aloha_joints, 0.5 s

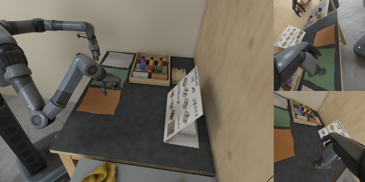R joints -7 37 44 128 51 -102 0, 378 -528 1078, 0 0 -100, 99 -13 0, 39, tips 17 9 124, 27 84 125, 6 44 75, -13 40 67. L joints 71 34 -63 73 108 -71 -63, 592 -9 976, 4 0 -100, 31 95 1, 46, tips 17 -15 124, 26 -78 124, 6 -78 125, -13 -40 66. Torso joints 703. Base. Camera -27 -1138 1679, 53 55 -64, 73 -69 1
[1.243, 0.585, -1.101, 1.266, 1.889, -1.239, -1.101, 0.48, 0.017, -0.015, 0.124, 0.026, -0.078, 0.124, 0.006, -0.078, 0.125, -0.013, -0.040, 0.066, -0.125, 0.649, 0.766, 2.229, 0.887, -1.773, 0.002, 0.40, 0.017, 0.009, 0.124, 0.027, 0.084, 0.125, 0.006, 0.044, 0.075, -0.013, 0.040, 0.067, 0.703, 0.000, 0.000, 0.000]

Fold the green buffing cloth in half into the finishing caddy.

[1.245, 0.571, -1.101, 1.237, 1.892, -1.246, -1.114, 0.48, 0.017, -0.015, 0.124, 0.026, -0.077, 0.124, 0.006, -0.078, 0.125, -0.013, -0.040, 0.066, -0.119, 0.655, 0.755, 2.219, 0.883, -1.770, 0.004, 0.40, 0.017, 0.008, 0.123, 0.027, 0.084, 0.125, 0.006, 0.044, 0.074, -0.013, 0.040, 0.066, 0.703, 0.003, 0.000, -0.001]
